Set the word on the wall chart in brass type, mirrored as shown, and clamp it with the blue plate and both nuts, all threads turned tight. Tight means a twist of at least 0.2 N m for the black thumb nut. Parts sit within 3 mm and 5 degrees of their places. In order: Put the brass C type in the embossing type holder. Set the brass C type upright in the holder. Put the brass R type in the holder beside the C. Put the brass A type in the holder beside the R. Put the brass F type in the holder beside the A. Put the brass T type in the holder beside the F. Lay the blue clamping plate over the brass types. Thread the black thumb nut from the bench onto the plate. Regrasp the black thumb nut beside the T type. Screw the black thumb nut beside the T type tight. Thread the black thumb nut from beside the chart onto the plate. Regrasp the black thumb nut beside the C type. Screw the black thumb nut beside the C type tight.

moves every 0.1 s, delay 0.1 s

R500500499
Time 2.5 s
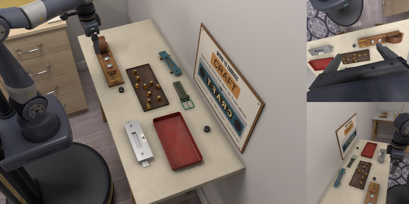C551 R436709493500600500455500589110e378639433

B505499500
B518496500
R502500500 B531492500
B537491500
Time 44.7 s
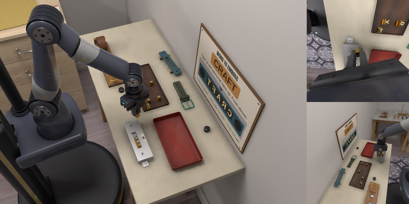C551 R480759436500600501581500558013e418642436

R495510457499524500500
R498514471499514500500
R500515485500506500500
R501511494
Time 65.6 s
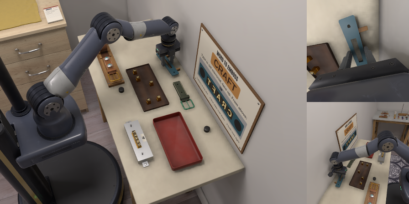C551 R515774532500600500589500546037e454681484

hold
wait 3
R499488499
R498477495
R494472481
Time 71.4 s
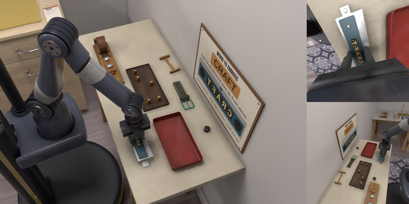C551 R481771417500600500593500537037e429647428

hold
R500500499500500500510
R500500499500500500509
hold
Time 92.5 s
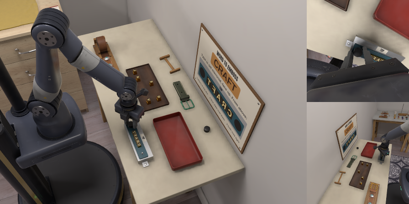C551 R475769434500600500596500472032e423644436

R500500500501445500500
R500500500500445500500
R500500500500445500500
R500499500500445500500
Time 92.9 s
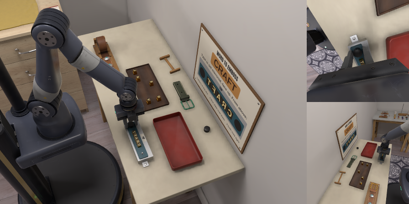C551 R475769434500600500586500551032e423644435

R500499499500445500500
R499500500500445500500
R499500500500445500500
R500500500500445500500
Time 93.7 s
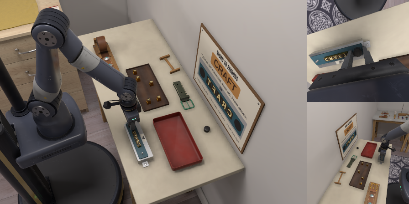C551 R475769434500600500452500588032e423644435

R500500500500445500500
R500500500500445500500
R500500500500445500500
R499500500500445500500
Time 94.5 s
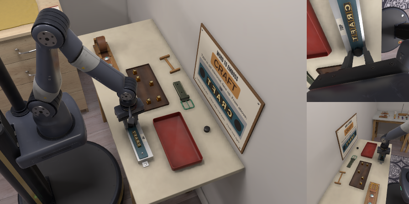C551 R475769434499600500416499446032e423644436

R500500500500456500500
R500500500500468500483
R500500500500484500500
R500500500500498500500
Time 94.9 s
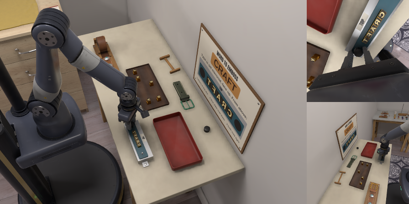C551 R475769434499600500469499405032e423644436

R500499500500511500500
R499499499500523500500
R499500500500537499500
R500500501500549499500
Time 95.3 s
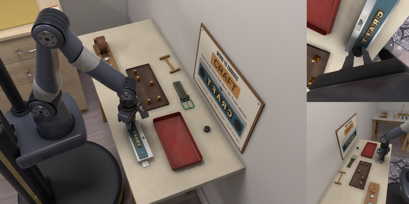C551 R475769434499600499448499414026e423644435

R500500501500555500500
R500500501501556500500
R500500501501556500500
R500500501500555500500
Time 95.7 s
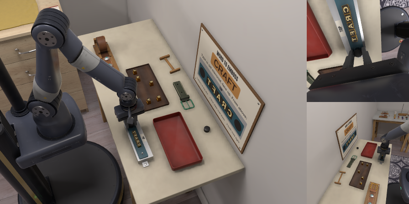C551 R475769433500600499405499467026e423644435

R500500501500555500500
R500500501500556500500
R500500501500556499500
R501500501500556499500
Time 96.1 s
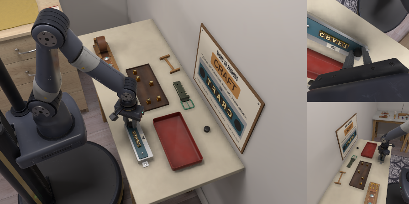C551 R475769434499600499412499547026e423644435

R501500501500555500500
R501500501500555500500
R501500501500556499500
R501500501500556499500
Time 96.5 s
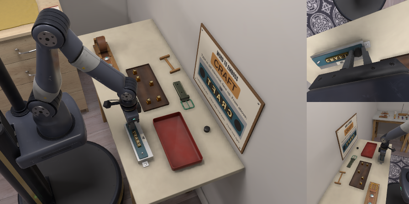C551 R475769434499600500484500599026e423644435

R501500501500556499500
R501500501500556499500
R501500501500556499500
R501500500500555500500
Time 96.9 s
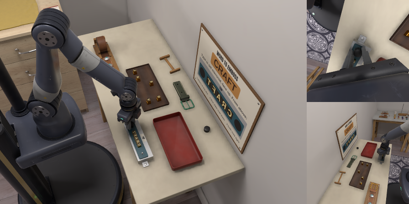C551 R475769434499600500562501579026e423644435

R501500500500556500500
R501500500500556500500
R501500500500556500500
R500500500499555500500
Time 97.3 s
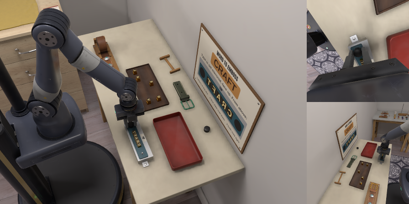C551 R475769434499600500598501518026e423644435

R500500500499554500500
R500500500500555500500
R500500500500556499500
R500500500500554500500
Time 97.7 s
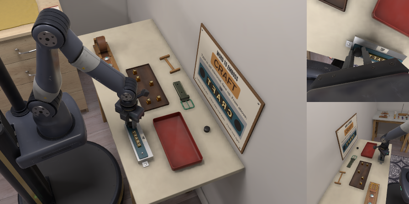C551 R475769434499600500581501441026e423644435

R500500500500544500500
R500500500500532500500
R500499501500517500500
R500499501500506500500
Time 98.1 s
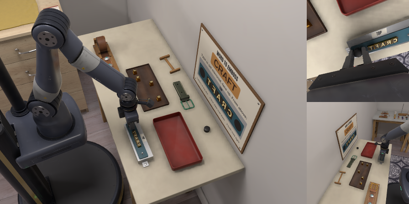C551 R475769434500600500524500403026e423644435

hold
hold
R500500500500500500500
hold
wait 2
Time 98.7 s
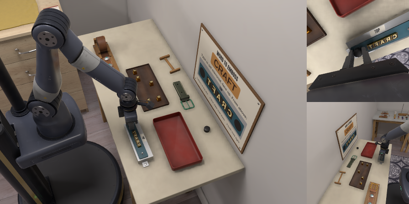C551 R475769434499600500521500402026e423644435

R500500500500500500510
R500499501500499500506
R500499501500488500500
R499500500500474500500
R499500499500461500500
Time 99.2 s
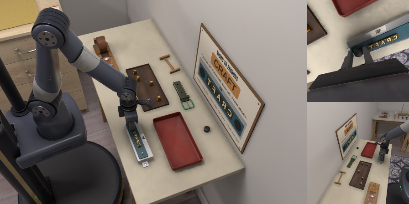C551 R475769434499600500533500406032e423644435

R500500500500451500500
R500500500500445500500
R500500500500445500500
R499500499501445500500
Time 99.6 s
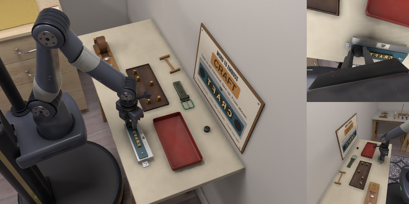C551 R475769434499600500588500452032e423644436

R500499500501445500500
R500499500500445500500
R500500500500445500500
R499500500500445500500
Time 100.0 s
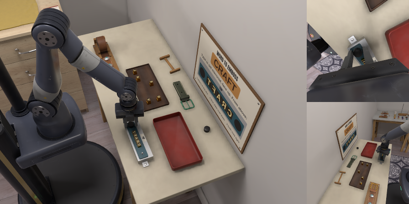C551 R475769434499600500595500532032e423644435

R500500499500445500500
R500500500500445500500
R500500500500445500500
R499499500500446500500
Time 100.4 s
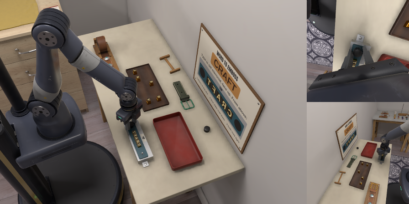C551 R475769434500600500541500591032e423644435

R499499499500445501500
R500500499500445501500
R501500500500446500500
R500500500500445500500
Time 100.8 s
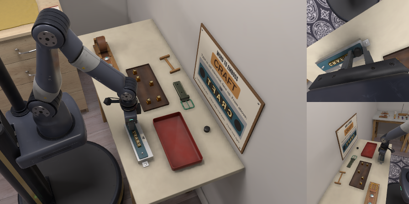C551 R475769434499600500471500596032e423644435

R499500500500445500500
R500500500500445500500
R500499500500445500500
R500499500500446500500
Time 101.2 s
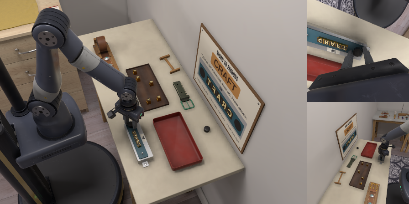C551 R475769434499600499406500535032e423644436

R500500499500445500500
R500500499500444500500
R499500500500445500500
R499500500500445500500
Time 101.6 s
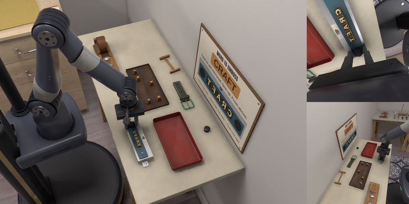C551 R475769434500600499411500455032e423644436

R500500500500446500500
R500500500500457500500
R500499500500469500483
R499499500500484501500
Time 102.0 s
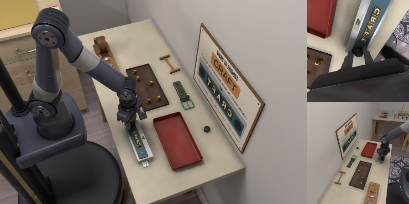C551 R475769434500600500461500408032e423644436

R500500500500498500500
R500500501500511500500
R500500501500523500500
R500500501500538500500
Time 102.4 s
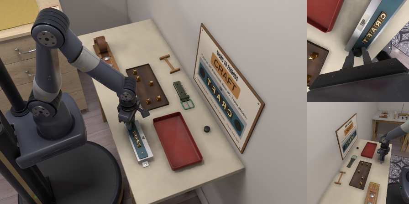C551 R475769434499600499459499409026e423644435

R500500501500550499500
R500500501500555499500
R500500501500556500500
R500500501501556500500
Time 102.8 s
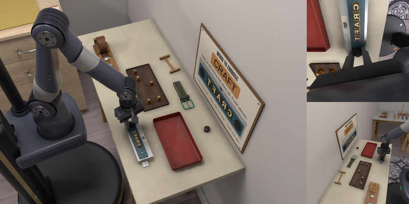C551 R475769434500600499410499457026e423644436

R500500501501557500500
R500500501500556500500
R500500501500556500500
R500500501500556500500
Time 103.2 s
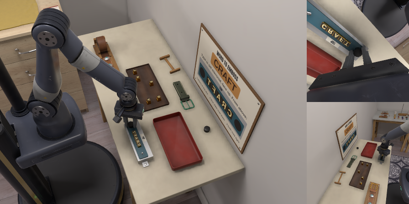C551 R475769434499600499407500537026e423644436

R500500501500556499500
R500500501500556499500
R500500501500556500500
R500500501500557500500
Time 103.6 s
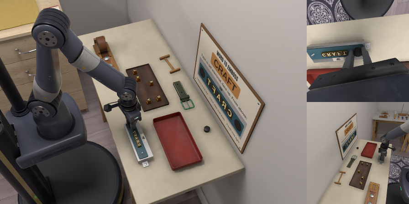C551 R475769434499600499464500593025e423644436

R500500501500556500500
R500500501500556499500
R500500501500557499500
R500500501500557500500
